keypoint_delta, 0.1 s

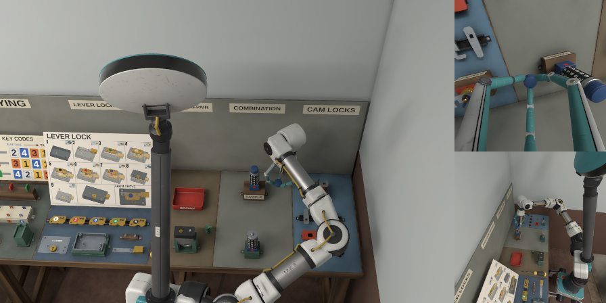R 147 1580 1252, -11 99 12, -69 -16 70, 25, tips 0 -19 199, 16 10 199, -16 9 199. Base. Camera 1668, -2 74 67, 100 3 0

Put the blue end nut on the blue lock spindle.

R485482462487498503492503455t500508498i490495496m511494497
